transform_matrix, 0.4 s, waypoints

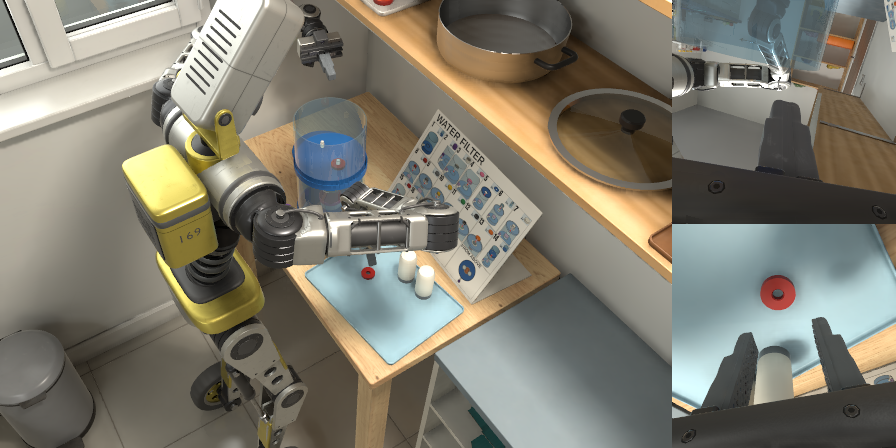R 355 -97 838, 16 -7 -98, 37 93 -1, 45. L 470 247 1121, -28 -95 -17, 96 -28 0, 0. Base. Camera -286 -911 2134, 36 55 -75, 83 -56 0
right matrix: -0.916 0.368 0.159 0.355 0.361 0.930 -0.070 -0.097 -0.173 -0.007 -0.985 0.838; gripper: 0.045
left matrix: 0.049 0.960 -0.277 0.470 0.167 -0.281 -0.945 0.247 -0.985 0.000 -0.174 1.121; gripper: 0.000
base: 0.000 0.000 0.000

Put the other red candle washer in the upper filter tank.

right matrix: -0.926 0.341 0.164 0.351 0.336 0.940 -0.061 -0.100 -0.174 -0.001 -0.985 0.768
left matrix: 0.049 0.960 -0.277 0.470 0.166 -0.281 -0.945 0.247 -0.985 0.000 -0.173 1.121
